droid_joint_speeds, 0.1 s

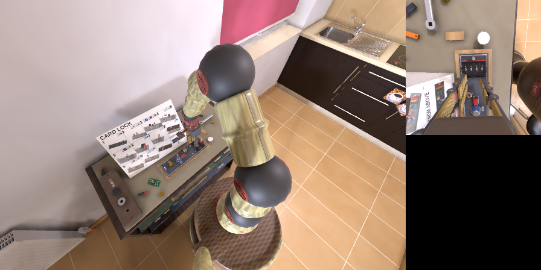R joints 3 6 36 110 0 28 74, 471 -21 88, 0 0 -100, -98 -22 0, 34. Torso joints 253. Base. Camera 37 158 901, 47 -26 -84, -49 -87 0

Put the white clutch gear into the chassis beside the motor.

[0.51, -0.02, -0.05, -0.03, 0.00, 0.09, -0.51, 0.63, 0.000, 0.000, 0.000, 0.00]
